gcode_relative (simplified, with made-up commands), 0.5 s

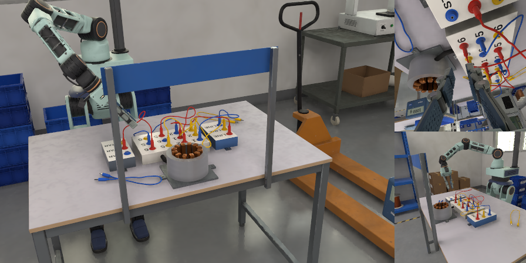R 611 34 979, 5 60 -80, -100 7 0, 24. Base. Camera 1983 -203 1546, -86 31 -41, 35 94 -3

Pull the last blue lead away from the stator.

G91 G1 X91.1 Y14.2 Z4.3 A0.4 B0.2 C-24.4 S24.2
